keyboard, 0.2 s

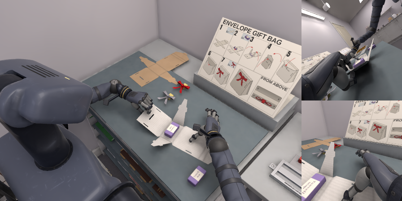R 155 823 614, -43 74 51, 55 -23 80, 96, tips 15 -36 106, 21 129 107, 4 131 108, -13 131 104, -31 124 85. L -67 799 672, 57 71 -40, -58 70 41, 2, tips 18 -33 107, 19 -56 108, 6 -43 74, -10 -40 66, -22 -39 60. Base. Camera 1652, -5 72 69, 100 7 0

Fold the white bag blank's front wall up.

L> d7 r16 s6 i1 j2 x2 thumb 0 -1 0 index 0 3 0
